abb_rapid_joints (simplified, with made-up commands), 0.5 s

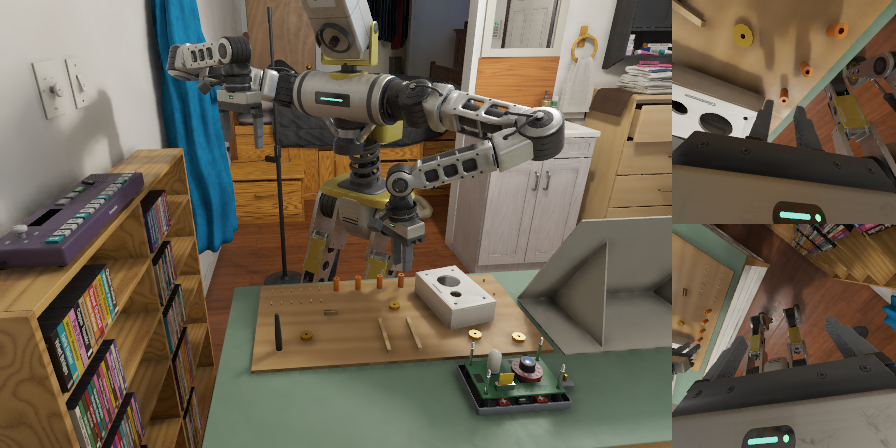R joints 110 41 -85 123 -68 96 -96, 320 -118 327, 0 0 -100, 0 -100 0, 110. L joints 52 85 -88 141 -118 75 37, 213 296 73, -8 3 -100, -40 -92 0, 30. Torso joints 420. Base. Camera 1013 748 569, -71 -58 -40, -63 78 0
T_ROB_R: MoveAbsJ [110.0,40.6,-85.4,123.1,-67.5,96.2,-95.6], v10, fine, tool0;
T_ROB_R: g_MoveTo 110.0;
T_ROB_L: MoveAbsJ [51.7,84.8,-88.2,141.0,-118.5,74.7,37.4], v10, fine, tool0;
T_ROB_L: g_MoveTo 29.8;
Set_torso [420.0];
Set_base [0.0,0.0,0.0];

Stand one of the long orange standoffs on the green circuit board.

T_ROB_L: MoveAbsJ [50.1,83.1,-89.3,138.8,-120.6,73.0,37.6], v20, fine, tool0;
